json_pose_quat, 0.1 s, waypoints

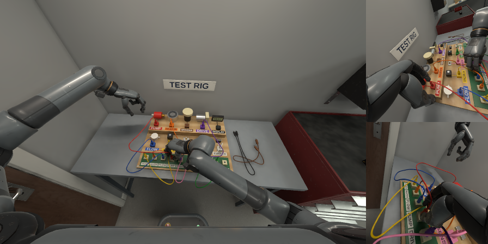R 409 57 64, -5 24 -97, 63 76 16, 18, tips 17 30 123, 25 64 124, 6 64 124, -13 40 63. L 580 235 211, -19 -12 -98, -52 85 0, 36, tips 17 -20 124, 26 -73 125, 6 -73 124, -13 -41 67. Base. Head 0 49. Camera 129 0 642, 66 0 -75, 0 -100 0
{"right": {"position": [0.409, 0.057, 0.064], "rotation": [0.064, -0.329, -0.936, -0.107], "gripper": 0.018, "thumb": [0.017, 0.030, 0.123], "index": [0.025, 0.064, 0.124], "middle": [0.006, 0.064, 0.124], "ring": [-0.013, 0.040, 0.063]}, "left": {"position": [0.580, 0.235, 0.211], "rotation": [0.106, 0.270, -0.957, 0.030], "gripper": 0.036, "thumb": [0.017, -0.020, 0.124], "index": [0.026, -0.073, 0.125], "middle": [0.006, -0.073, 0.124], "ring": [-0.013, -0.041, 0.067]}, "base": [0.000, 0.000, 0.000], "head": [0.000, 0.848]}

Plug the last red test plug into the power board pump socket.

{"right": {"position": [0.413, 0.053, 0.086], "rotation": [0.064, -0.328, -0.936, -0.107], "gripper": 0.025, "thumb": [0.017, 0.026, 0.124], "index": [0.026, 0.067, 0.124], "middle": [0.006, 0.066, 0.125], "ring": [-0.013, 0.040, 0.067]}, "left": {"position": [0.580, 0.224, 0.217], "rotation": [0.101, 0.266, -0.958, 0.030], "index": [0.025, -0.073, 0.125]}, "head": [-0.005, 0.845]}
